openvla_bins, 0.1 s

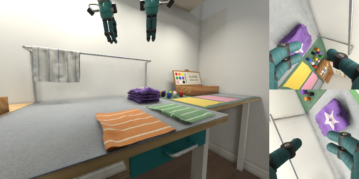R 80 -269 475, 10 60 80, -10 80 -59, 42, tips 0 -30 145, 12 29 147, -12 29 146. L -105 -271 500, 11 59 80, 8 -81 58, 42, tips 0 30 145, 12 -29 147, -12 -29 147. Base. Head 0 5. Camera 928, 0 -100 -9

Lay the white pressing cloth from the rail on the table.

131 122 137 132 121 127 84 128 128 128 128 128 128 128 128 128 131 122 132 134 121 128 85 128 128 128 128 128 128 128 128 128 128 128 128 128 128
